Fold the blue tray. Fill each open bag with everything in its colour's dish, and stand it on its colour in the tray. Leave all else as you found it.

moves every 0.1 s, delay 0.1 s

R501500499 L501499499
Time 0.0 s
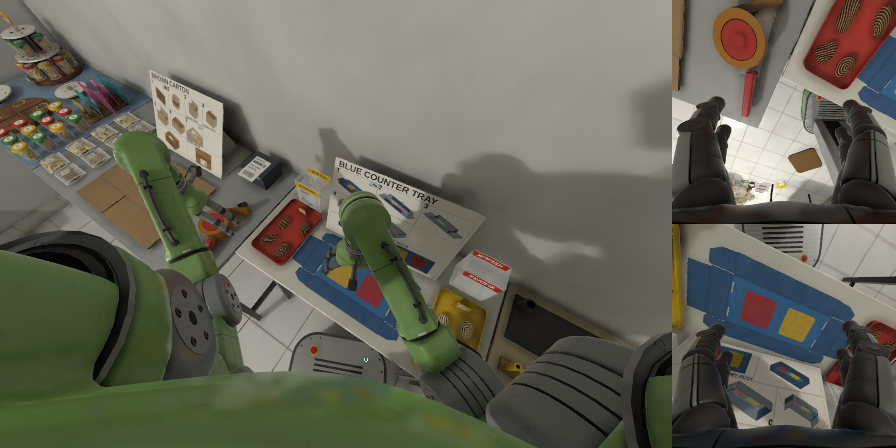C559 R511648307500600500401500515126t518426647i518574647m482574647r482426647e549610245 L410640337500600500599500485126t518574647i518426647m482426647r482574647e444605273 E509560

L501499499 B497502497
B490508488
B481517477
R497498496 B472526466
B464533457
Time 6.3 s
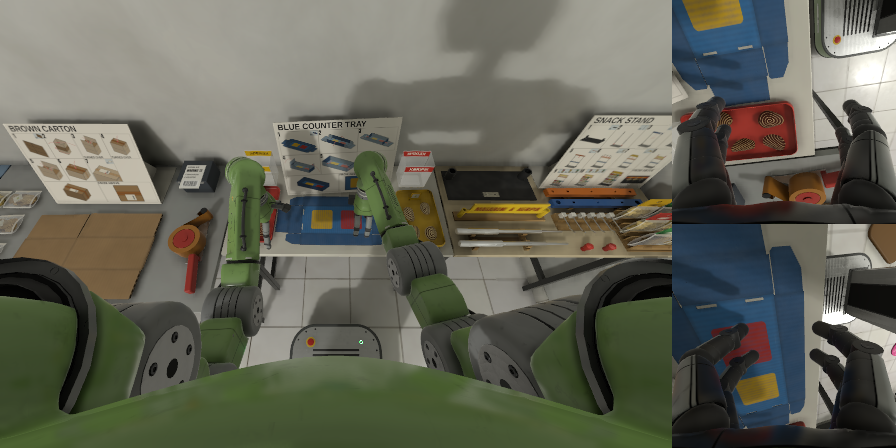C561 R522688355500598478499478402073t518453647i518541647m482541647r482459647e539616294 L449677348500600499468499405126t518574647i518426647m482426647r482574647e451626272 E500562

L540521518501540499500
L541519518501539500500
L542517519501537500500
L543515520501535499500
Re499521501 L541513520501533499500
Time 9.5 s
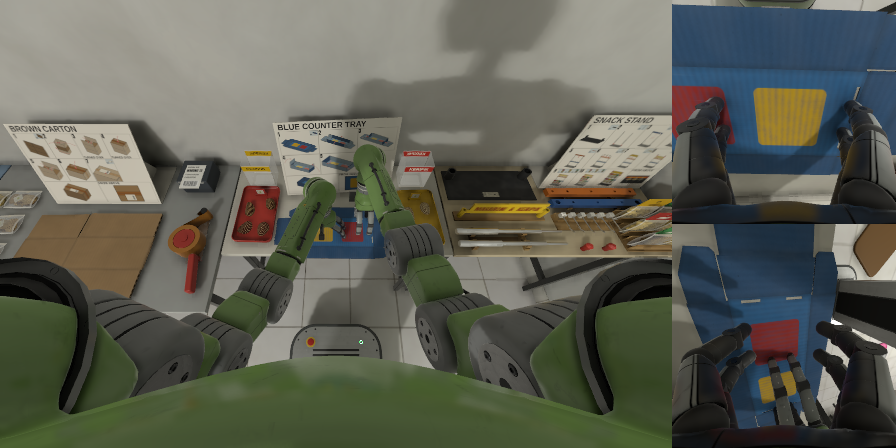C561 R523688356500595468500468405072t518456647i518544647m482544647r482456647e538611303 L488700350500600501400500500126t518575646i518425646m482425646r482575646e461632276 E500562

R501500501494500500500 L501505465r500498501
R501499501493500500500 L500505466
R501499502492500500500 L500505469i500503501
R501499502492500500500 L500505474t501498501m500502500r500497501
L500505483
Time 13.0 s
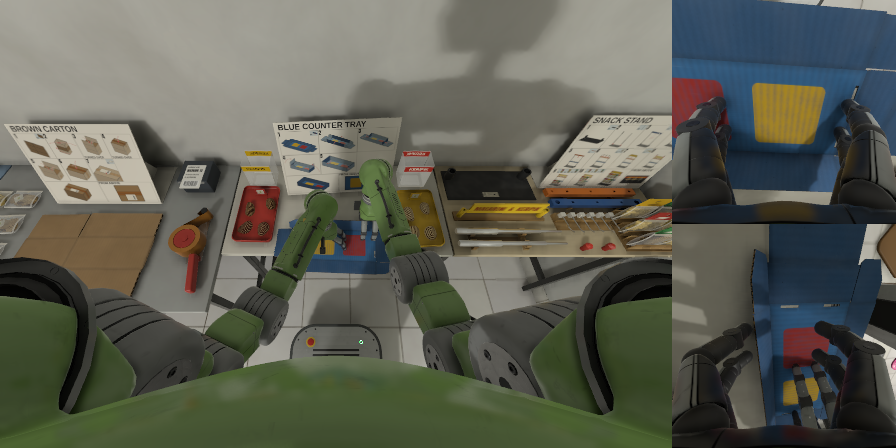C561 R528692355500599484500484401070t518457647i518543647m482543647r482451646e542621289 L489700342500600500400500500126t519572647i518427647m482427647r482572648e460633271 E500562

R530506515503500500500 L499505509t499498501
R535507510503500499500 L499505509r500496501
R536507508503500499500 L499505509t499499500i500502501m500503501
R529506501 L499508507r500497501
R517504488 L499512503
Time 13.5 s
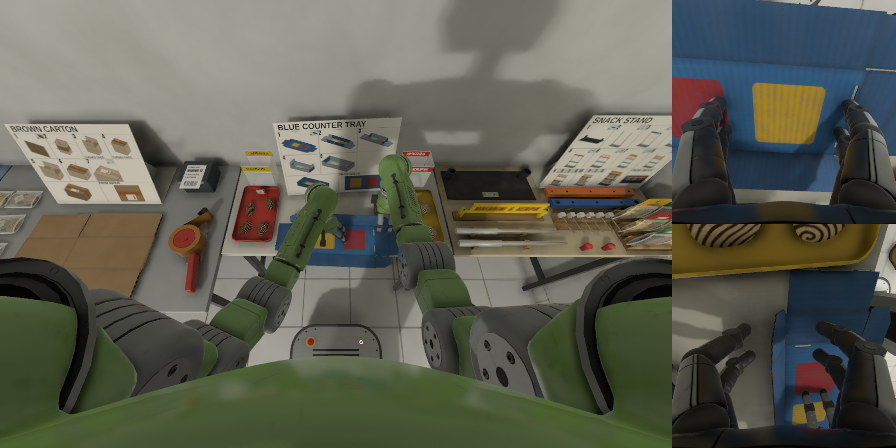C561 R543695363500599488500488401071t518456647i518543647m482543647r482456646e547621295 L489700348500600500400500499126t519572648i518427648m482427647r482572647e461632277 E500562

R505500479501500500500 L498514499t499499500i500501500r500497501
R499493478 L498514497m500502501r500497501
R494490481
R489490484 Lr500498501
R483492488
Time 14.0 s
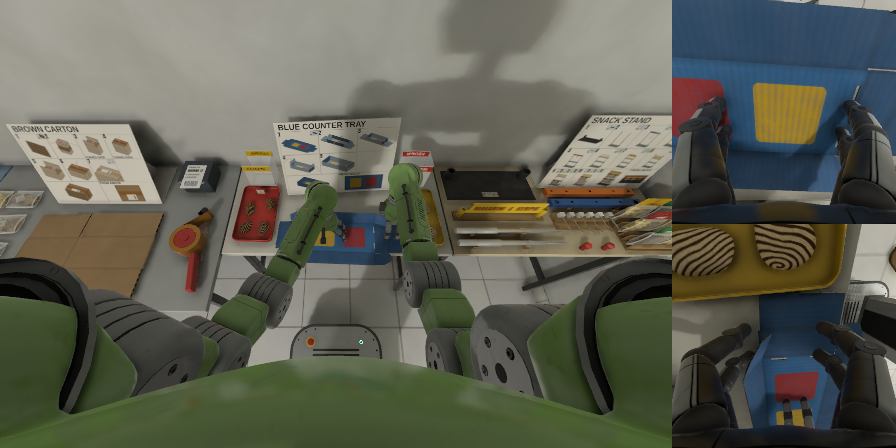C561 R547693355500600490500490400071t518456647i518543647m482543647r482455647e548624286 L489701351500600501400500499126t518573647i518427647m482427647r482573647e461632279 E500562

R480494492 Lt500499501i500500501m500501501
R479497496 Li500499500
R479500500r500502500 Lm500501500r500498501
R484502503
R492502503 Lt499499500i500499499r500499501
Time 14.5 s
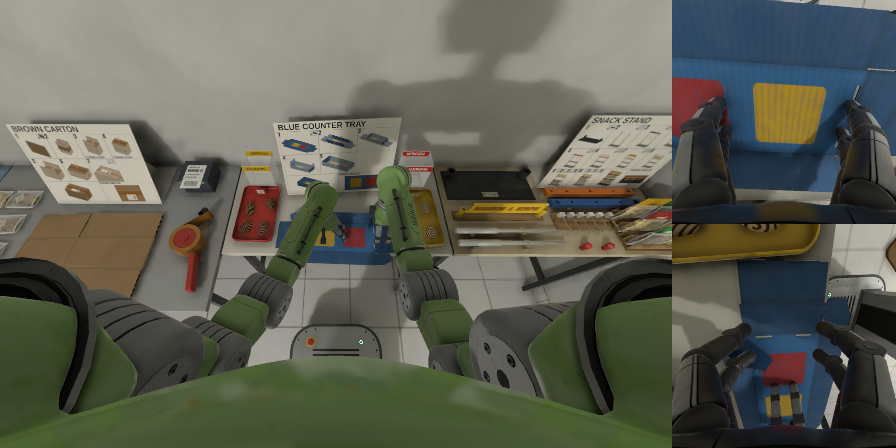C561 R536691351500599490500490401071t518456647i518543647m482543647r482456646e545624282 L489700350500600501400500499126t519573647i518427647m482427647r482573647e461632279 E500562

hold
Lt499500500i500498499m500501500
Lm500500501
Lm500499500r500499500
Rr500499501
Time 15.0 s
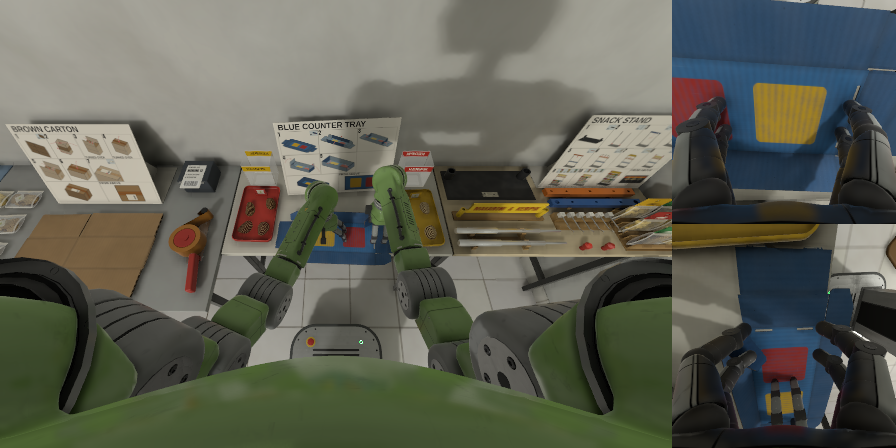C561 R535691351500599490500490401071t518456647i518543647m482543647r482457647e545624282 L489700350500600501400500499126t518574647i518427647m482427647r482573647e461632279 E500562

R499501503r500499501
R499501504r500499500 Li500498500r500500501
Lr500500501
hold
Li500498499r500501499
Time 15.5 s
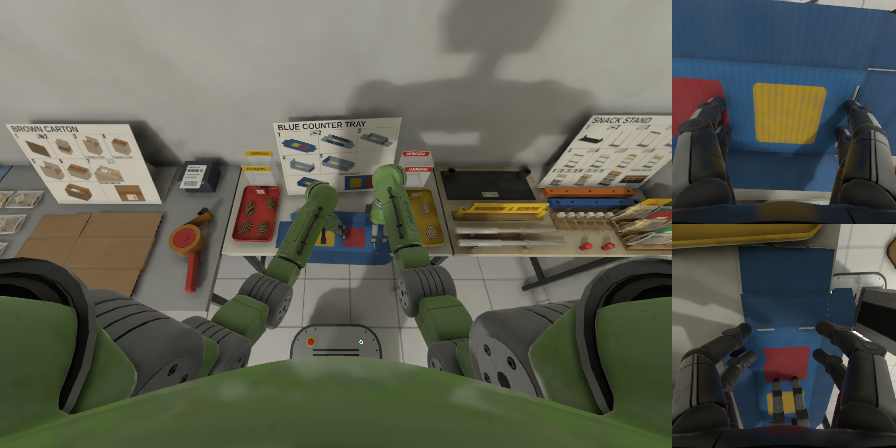C561 R535691352500599490500490401071t518456647i518543647m482543647r482457647e545624283 L489700350500600501400500499126t518574647i518427647m482427647r482573648e461632279 E500562

R499501500r500499500 Li500497499
R502500487504501500500
R505497469510503499500r500499500
R495499460514503499500
R479505463515501499500 Lt500500501r500501500
R470510467516500499500 Lm500499499r500501500
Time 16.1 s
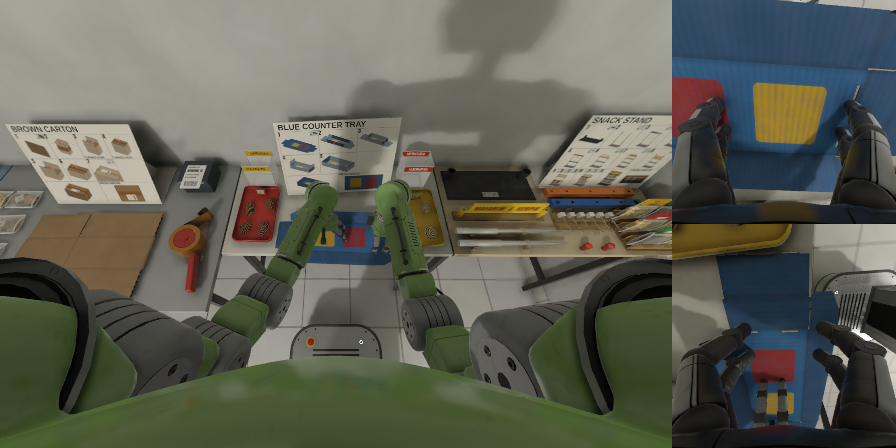C561 R535690341500600502497502400071t518456647i518543647m482544647r482456647e547628264 L489701350500600501400500499126t518574647i518426647m482426647r482573646e461632279 E500562

R468511469516500500500
R475520479514500500500 Lr500501500
R486534492511500500500 Lt500499500
R494530507507499500500 Lr500501500
R498513517 Lt500499499
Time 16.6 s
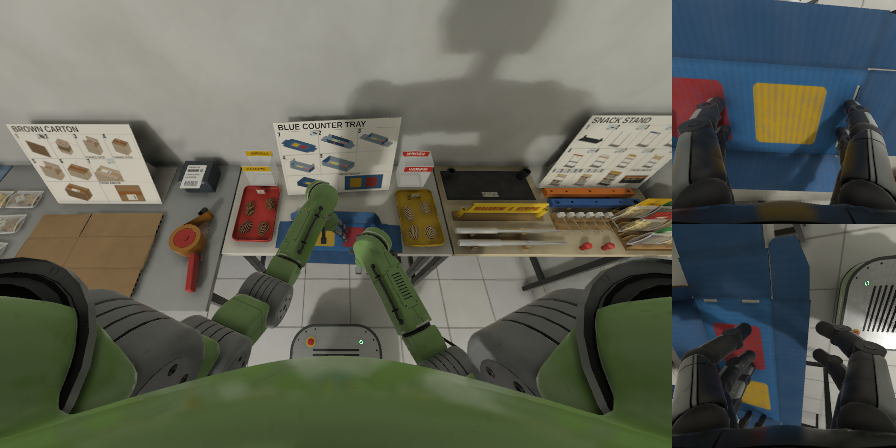C561 R523699329502596528497528404071t518456647i518544647m482544647r482456647e553632242 L489701351500600500400500499126t518574647i518426647m482426646r482574647e462631280 E500562

R500498518 Lm500499500
R500490511 Li500499500
R500485506
R500481505
R500481508499501500500 Lm500500501
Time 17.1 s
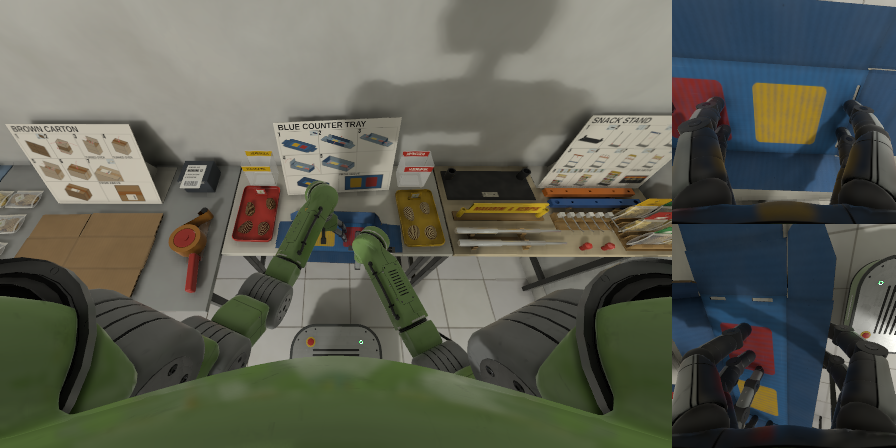C561 R523699335501595531498531405074t518456647i518546647m482546647r482456647e552632245 L489701351500600501400500499126t519574646i518425647m482426646r482574647e462632279 E500562

R499482512496500501500i500497500 Lt500499501
R499486516494500501500i500497499m500497499 Li500500499r500501499
R500489519493500500500i500496499m500496499
R500492521492500500500
R500496522492500500500
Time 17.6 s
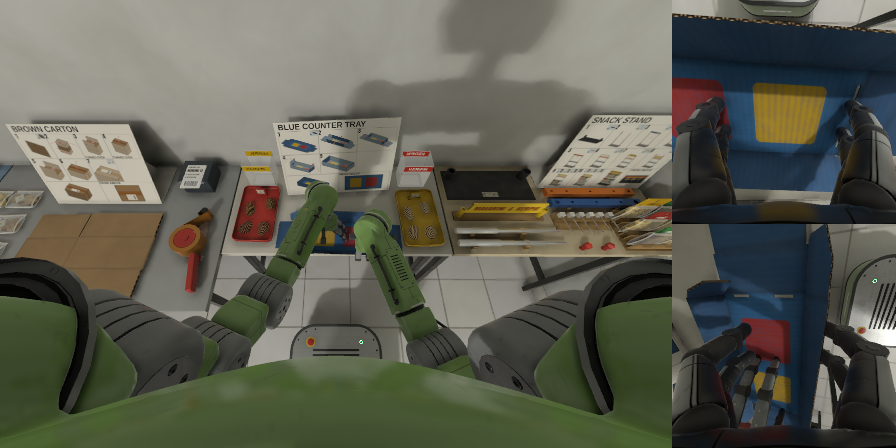C561 R523691341501597524497524403074t518456647i518547646m482547646r482456647e547630256 L489701351500600501400500499126t519574646i518426646m482426647r482574646e461632279 E500562

R500500521494500500500i500494500m500494500 Li500500501m500500499
R500502519
R501499502503500500500i500493500m500493500 Lt499499501
R503494480507500500500 Li500501501r500500501
R513497466509500499500i500494500m500494500
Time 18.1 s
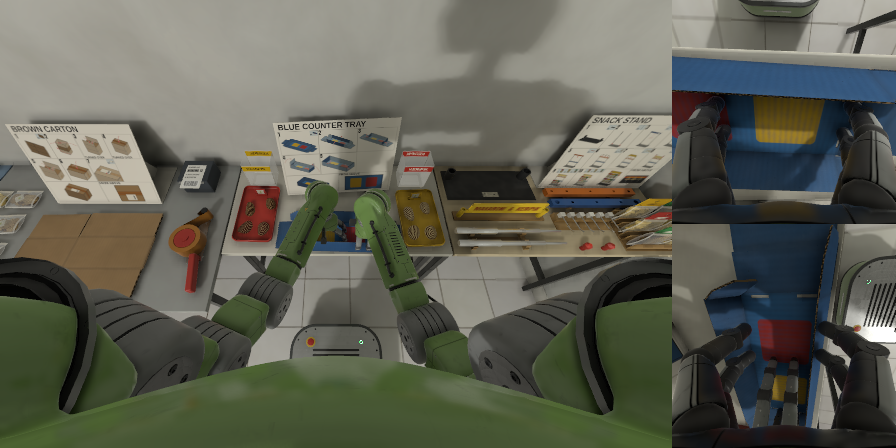C561 R523691347500598519497519402073t518456647i518545646m482545646r482456647e546630262 L489701350500600501400500499126t519574646i518425646m482426646r482575646e462632279 E500562

R526503464509500499500 Lt499498501
R534507474508500500500i500500499m500499500
R537508488506500500500i500503500m500503500 Lt499498501i500502500
R537508496504500499500i500504500m500504500 Lm500500501r500499500
R536507499504500499500
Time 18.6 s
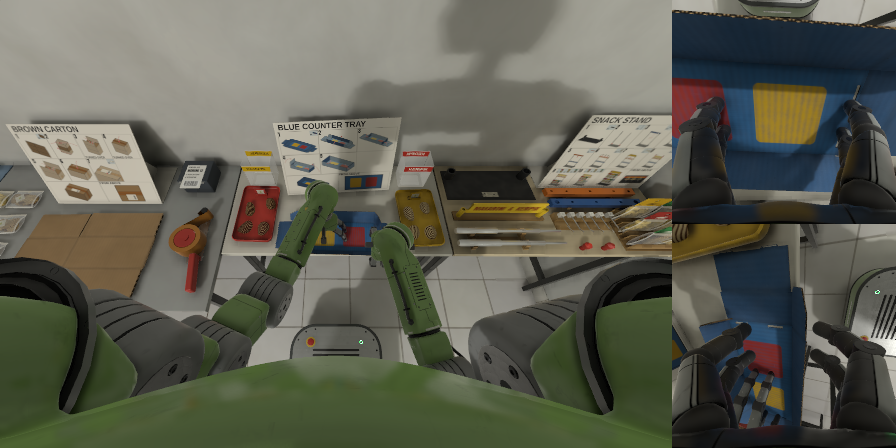C561 R536691334500594533497533406068t518456647i518541646m482541646r482456647e552630238 L489701351500600501400500499126t519574647i518425646m482426646r482575647e461631279 E500562

R526505507 Li500502501
R514504517502501499500
R504499523
R499492523 Lr500499500
R493488521
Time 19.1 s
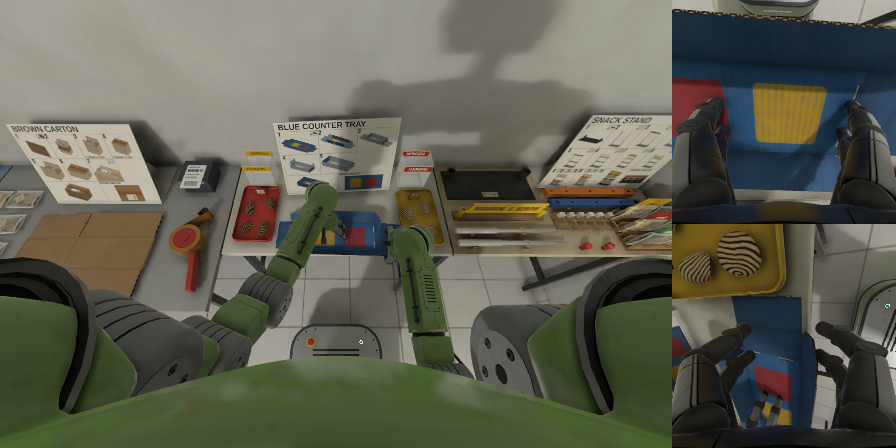C561 R548693340501593538497538407071t518456647i518543646m482544646r482456647e549631241 L489701351500600501400500499126t518574647i518425646m482426647r482575646e461632279 E500562

R488489518 Lt499497501
R483492514 Li500503502
R480495511 Lr500498501
R479498506m500498501
R480501502 Lm500501500
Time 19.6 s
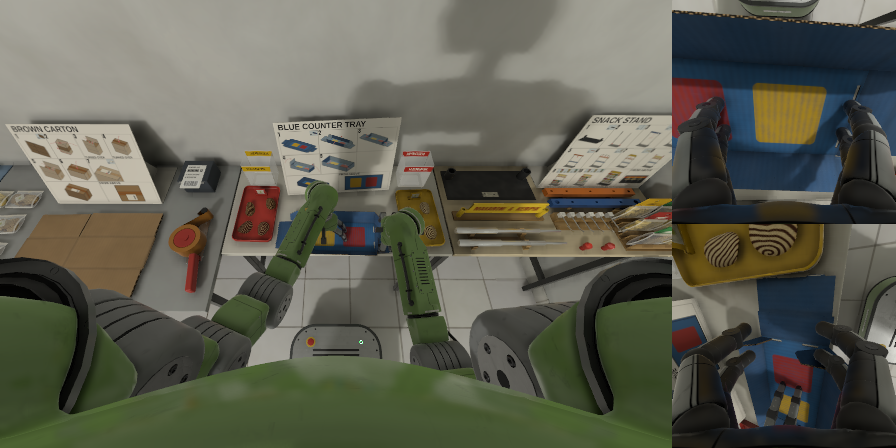C561 R542688347502593538497538408071t518456647i518543646m482545646r482456647e549631248 L489701351500600501400500499126t518574646i518425647m482426647r482574646e461632279 E500562

R492500497499500496500m500498500 L498510492
R506499493499500491500 L498506486r500498501
R515498490499500487500 L498505484
R518498488500500486500m500501500 L498504485t501497501i500504501
R521500482500499486500 L498505484
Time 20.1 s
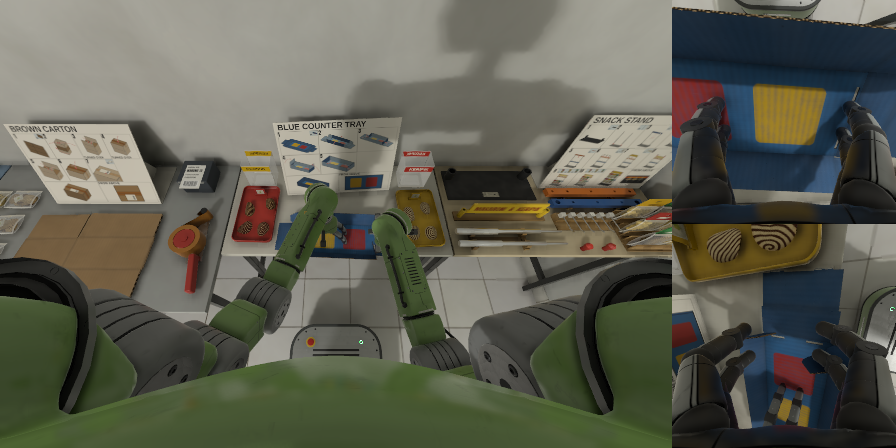C561 R542687344515592537502537407071t518456647i518543646m482543647r482456647e550631245 L489700346500600500400500499126t517574647i518425647m482426646r482574646e460632274 E500562

R524503477500498486500 L497505481500499500500
R527506473501498485500 L497505479499498500500t501498501
R527507471501498485500 L498505479t502498501r500498501
R519520477501499489500 L498508482499499500500
R508538488 L498512487
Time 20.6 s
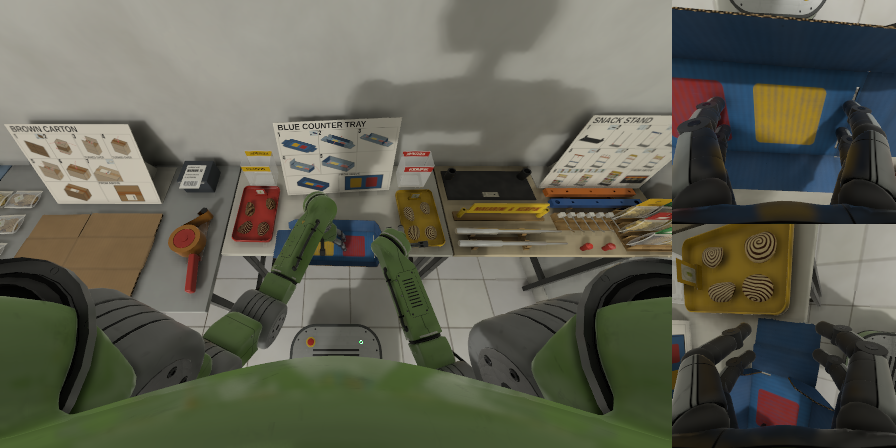C561 R554689333534586538514536408071t518456647i518543646m482543647r482456647e553630235 L488700339500600500400500498126t518574647i518426647m482426646r482574646e458634268 E500562

R502535504 L498513491
R500516520 L498513493i500504501m500502501
R499496520
R499482511
R499474504500500502500 L498510496499500500500
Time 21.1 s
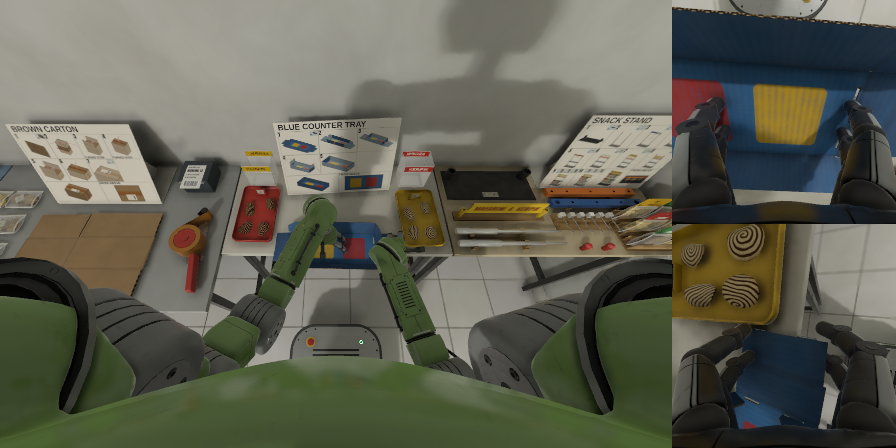C561 R557700336538584539515536408071t518456647i518543646m482544647r482456647e552633239 L488701338500600501400500497126t518575646i518426646m482426646r482575646e458634267 E500562

R498469504500500505500 L498506499i500504502r500496502
R495468507500500509500m500497500 L498504504
R492470510500500512500 L498504508
R489477511500499514500m500496500 L498504509t500497501
R488484510500499513500 L499504508
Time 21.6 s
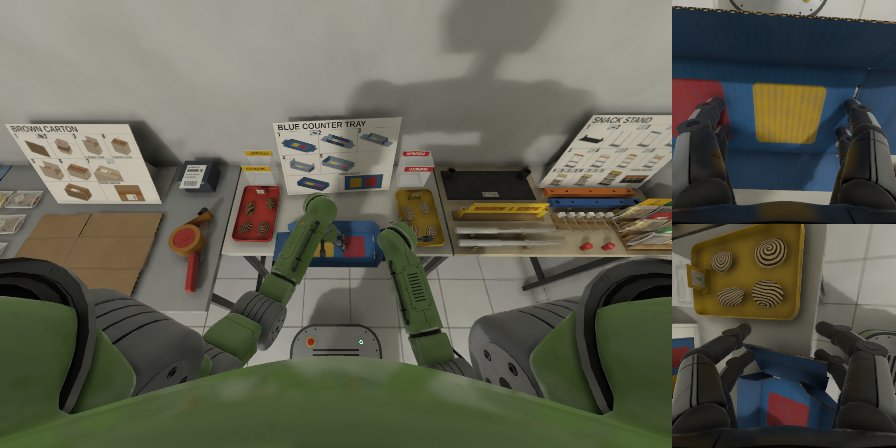C561 R555685339528588539511538408071t518456647i518543646m482545647r482456647e551630239 L488700340500600500400500497126t520574647i518426646m482426647r482574647e459634269 E500562

R488488509500500513500 L499505507500500500500i500504502
R488489509500500513500 L499505507t499497501
R482491511500500512500 L499504509r500496501
R473492514500500511500 L499505513t498498501
R466496514499500508500 L499505513t498498501
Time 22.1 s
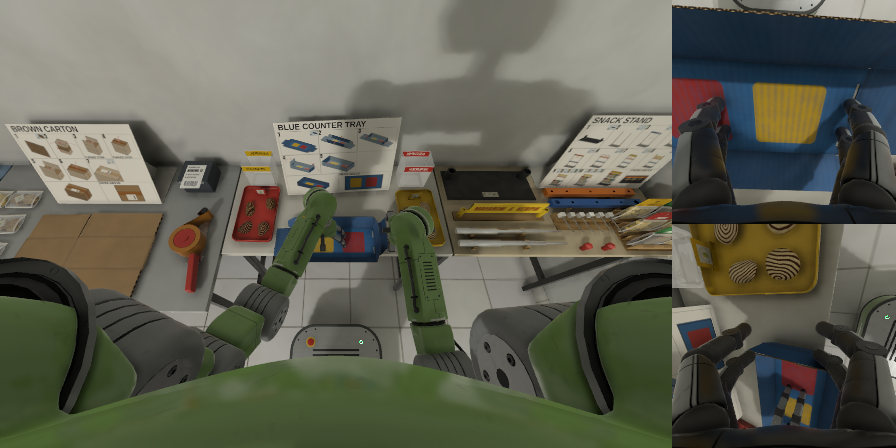C561 R547679344506592539503539408071t518456647i518543646m482543647r482456647e550629243 L488700345500600500400500496126t520573647i518426647m482426647r482574647e460633274 E500562

R463501512 L499505510
R464507507 L498508506
R466512502 L498512502
R481499500495500500500m500501500 L499513499
R501477500488500500500 L499514498
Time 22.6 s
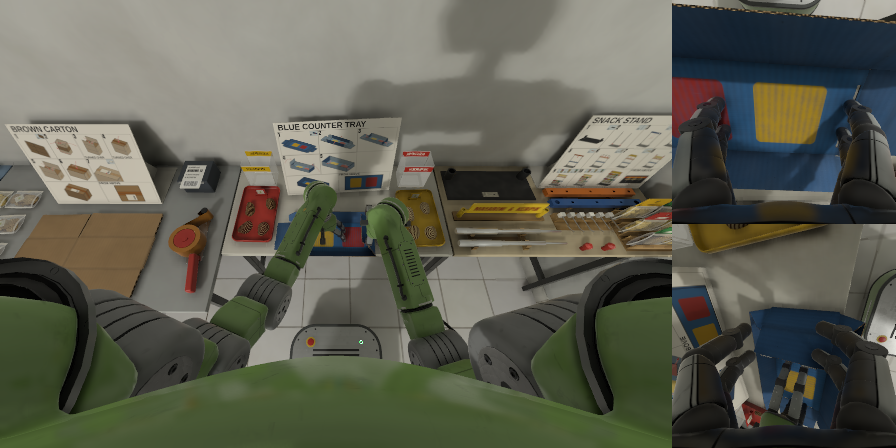C561 R527681348500593538500538407071t518456647i518543646m482541647r482456647e549629253 L488701350500600501400500497126t519574647i518426647m482426647r482574646e461631279 E500562

R508473502488500501500m500502500
R506487502m500502500
hold
R501500502499500500500
hold
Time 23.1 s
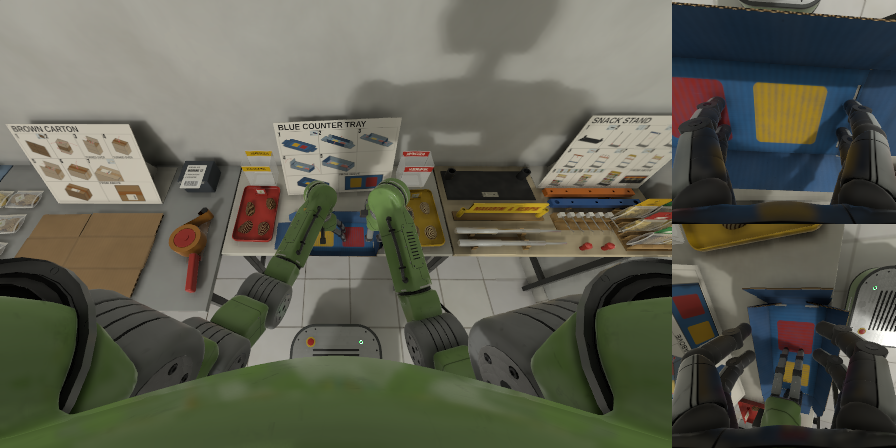C561 R529673348500596527500527404071t518456647i518543646m482544647r482456647e547626259 L488701350500600500400500497126t519575646i518426647m482426647r482575646e461631279 E500562

Lr500495502
Rt500498500i500502501m500502500r500499500 L498513498t499496501i500505500m500503500r500495501
R499501502499505500500t500492500i500508501m500507500r500493500 L498503498t500492501i500508500m500508500r500491501
R498502502498512501500t500487500i500513500m500513500r500487500 L497490498t500487500i500513500m500512500r500487500
R497501502497520503500t500484500i500516500m500517500r500483500 L496470500500501499500t500488500i500514501m500514501r500487500
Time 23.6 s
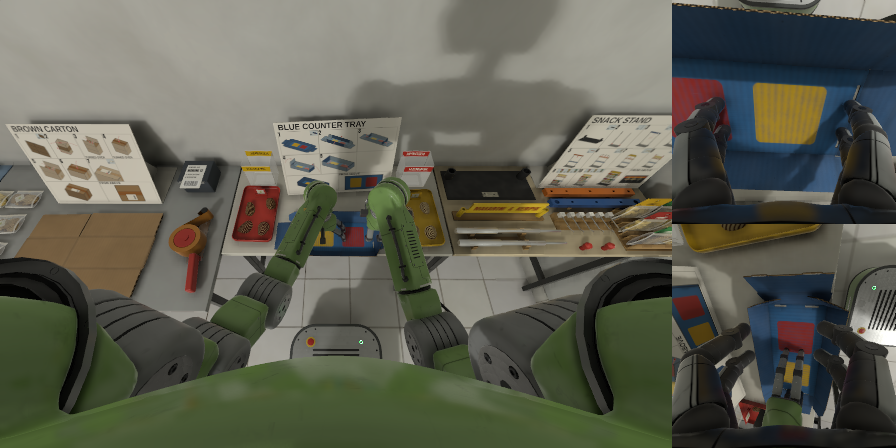C561 R529672348500597526497526403077t519454647i518546647m482546647r482454647e547625259 L488700350500600500400500497126t518573646i518427646m482427646r482572646e461631278 E500562

R497500501496525504500t500483500i500518500m500518500r500482500 L494455501500503499500t500492500i500512500m500512500r500489500
R497499500496527504500t500482499i500518499m500518499r500482499 L488461504500513499500t500494500i500512500m500512500r500488500
R497499500496528503500t500489499 L481477507499525499500t500495500i500512500m500512500r500488500
R497501501495528503500t500494500m500506500 L476491510498531499500t500495500i500512500m500512500r500488500
R497501503495528504500t500499500i500502500 L476498512498533499500t500493500i500505500m500505500r500495500
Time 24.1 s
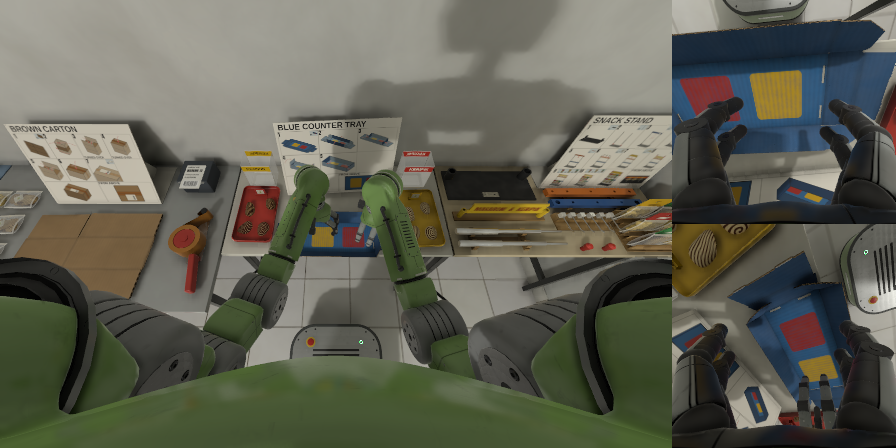C561 R528673348504598518454518413126t519427646i518572646m482572646r482428646e546622264 L483685351501600500401502516093t518557647i518448647m482448647r482552647e459628278 E500562

R498502503496528504500 L476501513499533499500t500492500i500504500m500505500r500496500
R498501502496528504500 L476502512499533499500t500491500
R498501501496528504500 L477501510499532499500t500493500i500516499m500516499r500484499
R497500501496528504500 L477501510499532499500t500502500i500501500m500501500r500499500
R494502501496528503500 L477501510499533499500t500498500
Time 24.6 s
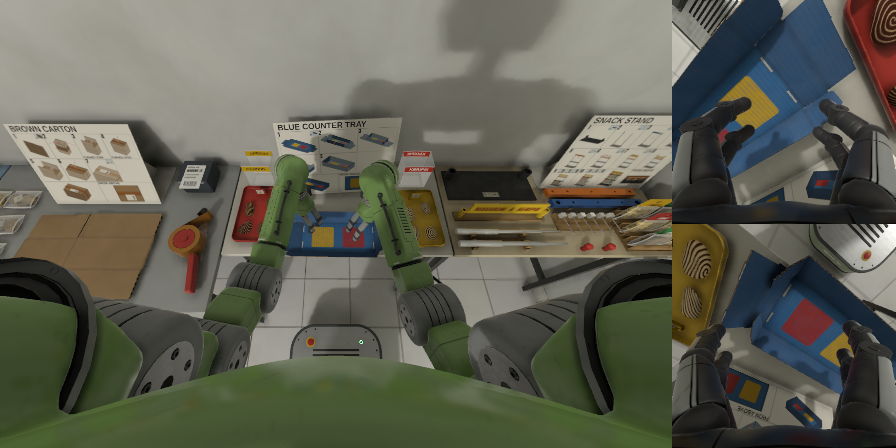C561 R527674349504600507416507446126t519426647i518574646m482574647r482426646e544618270 L470685357503600495428505569072t518546647i518458647m482458647r482542647e456628284 E500562

R489503501496527503500 L477501511499533499500
R484505501497523503500 L477501511500532499500r500503500
R480506500498517502500 L477502511500532499500
R477507499499512501500 L481501509500527499500
R476508499500509500500 L486500506500521500500
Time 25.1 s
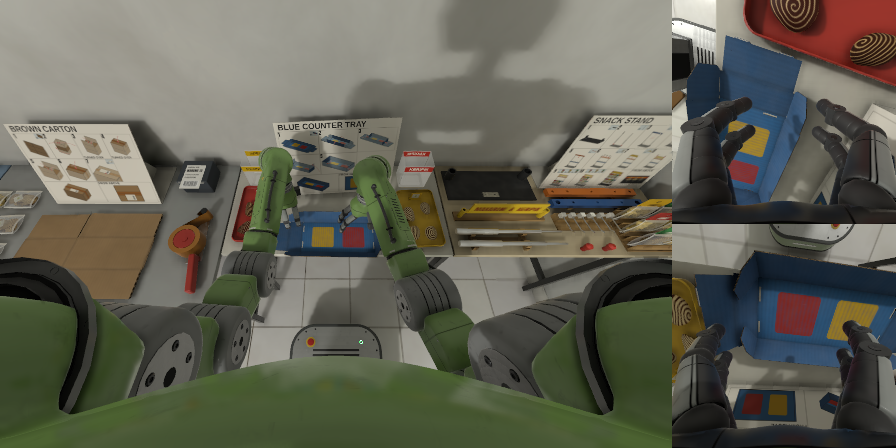C561 R519677350501600499401500490126t519426647i518574646m482574647r482426646e541615276 L457686364501600492485509598072t518544647i518456647m482457647r482544647e452626292 E500562

R480514499501507500500 L492500502500512500500
R486522499501505501500 L497500500
R492530499500503501500
R497534499
R500533499
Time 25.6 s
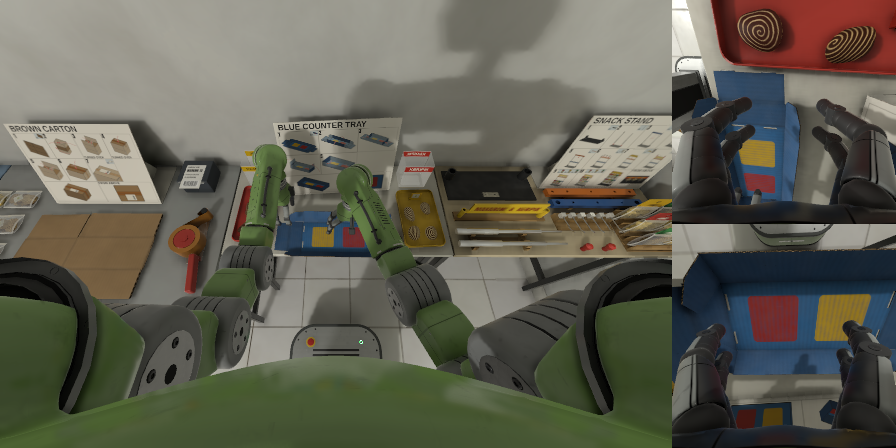C561 R511686350500600499400500500126t519426647i518574646m482574647r482426646e539617278 L454686365500600491500509600072t518544647i518456647m482457647r482544647e452626293 E500562

R501531499
R501525499
R501519499
R501510499
hold
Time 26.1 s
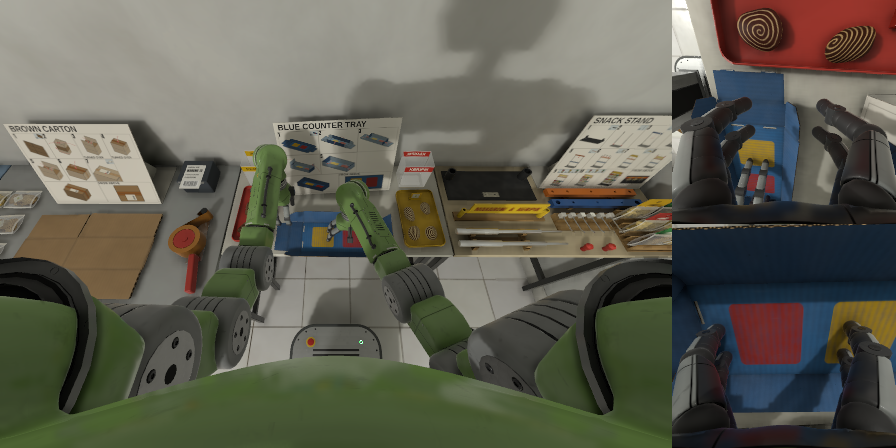C561 R511700350500600499400500500126t519426646i518574646m482574647r482426646e538621280 L454686365500600491499509600072t518544647i518456647m482457647r482544647e452626293 E500562

R502506498r500501501
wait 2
Rr500501501
hold
Rt499501501 L501500500
Ri500500501
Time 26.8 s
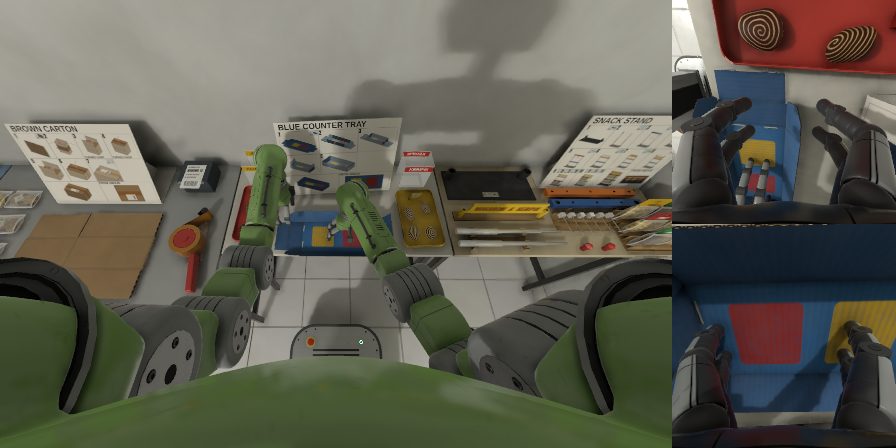C561 R511700351500600500400500500126t519426647i518574646m482574647r482426647e538621281 L454687366500600491499509600072t518544647i518456647m482457647r482544647e452626294 E500562

hold
Rr500502501
hold
R501508498 L501506499
R501512498m500499500 L503523497499501500500
R501515497i500499500r500502500 L503532492498502501500
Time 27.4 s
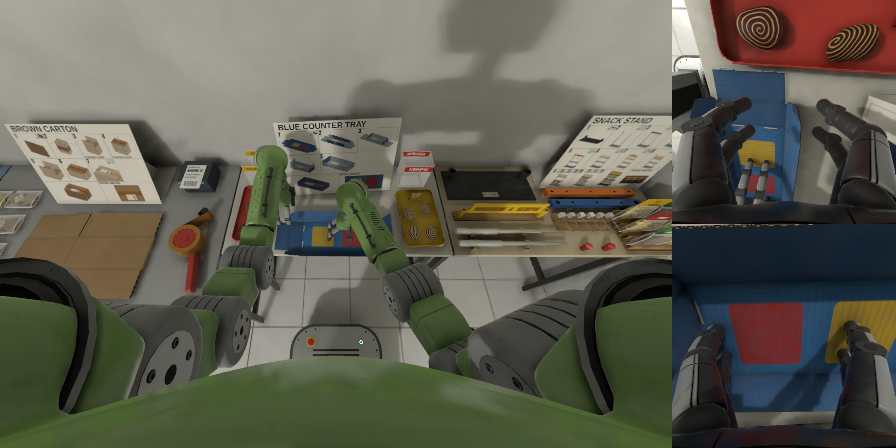C561 R511701351500600500400500500126t519426647i518574647m482574647r482426647e538621281 L454689366500600491499509600072t518544647i518456647m482456647r482544647e452626294 E500562

R502515497 L501522485
L500506480500500500500
R502515497t499502501 L501495479
Ri500499500 L504490480e501510480
L510489483e502507484
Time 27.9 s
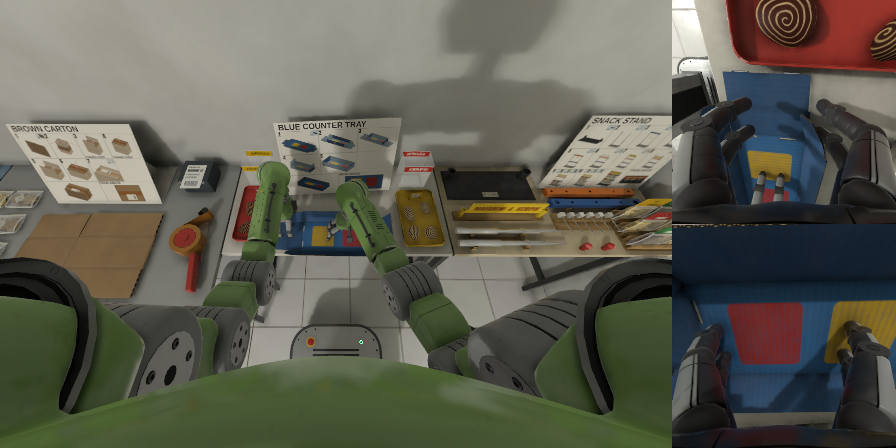C561 R511701352500600500400500500126t519425646i518574647m482574646r482425646e538621282 L455694357500600490501510600072t518544647i518456647m482456647r482545647e452630288 E500562

Rt499503501r500503502 L515491487e504505488
Rr500504502 L519494491r500498500
Rm500500501 L521498495
Rt499504501 L521500500
L515498497502500500500
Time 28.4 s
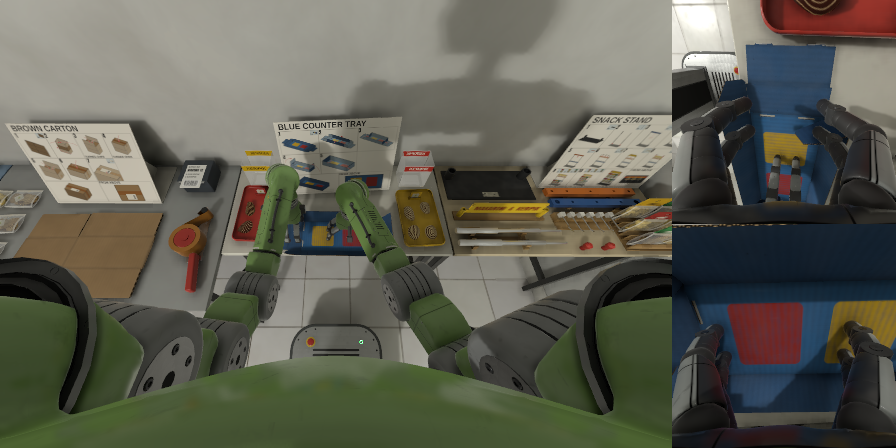C561 R511700352500600500400500500126t519425646i518574646m482574647r482425646e538621282 L465690351500600490501510600072t518544647i518456647m482456647r482544647e455632282 E500562

Ri500499501r500504502 L502490485509500499500
Rt499504502 L488487471516500499500
Rr500504502 L475495461518500499500
Ri500498501 L471507462518500500500r500501500
Rt499504502r500505502 L477518477518500500500
